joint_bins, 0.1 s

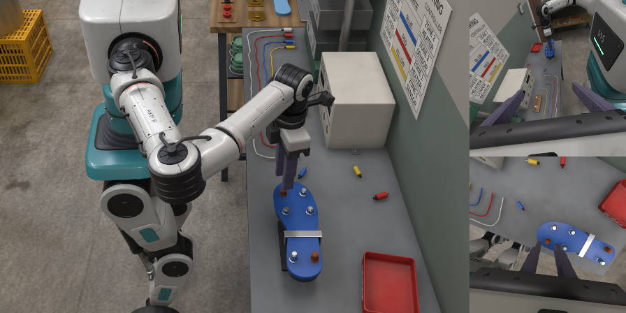R joints 95 77 -89 122 -86 94 35, 364 -339 133, 0 -1 -100, 18 -98 1, 34. L joints 54 64 -3 127 -55 92 -17, 318 175 362, 18 -73 -66, -98 -14 -12, 128. Torso joints 384. Base. Camera 185 -1132 956, 6 73 -69, 100 -8 0

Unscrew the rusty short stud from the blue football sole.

125 128 126 128 125 124 128 53 128 128 128 128 128 128 128 255 128 128 128 128
